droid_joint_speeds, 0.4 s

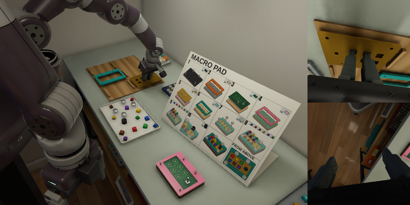R joints 0 10 18 130 0 22 17, 327 -188 242, -1 0 -100, 30 95 0, 94. L joints 43 56 52 36 -38 41 115, 339 576 28, -26 32 -91, -79 -61 1, 17. Torso joints 861. Base. Camera 501 -426 683, -10 77 -63, 99 12 -1

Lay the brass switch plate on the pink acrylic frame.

[0.00, 0.00, 0.00, 0.00, 0.00, 0.00, 0.00, 0.00, 0.00, -0.02, 0.00, 0.01, 0.00, 0.01, 0.00, 1.00, 0.000, 0.000, 0.000, 0.000]
